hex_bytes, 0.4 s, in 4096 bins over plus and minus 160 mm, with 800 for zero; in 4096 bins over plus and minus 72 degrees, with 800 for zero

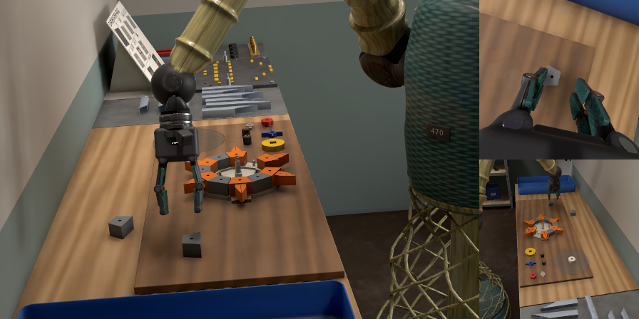R -149 594 1311, 1 93 -38, -100 0 -2, 52. Camera 704, -2 36 93, 100 6 0

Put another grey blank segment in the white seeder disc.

A556838FA8297FC795890
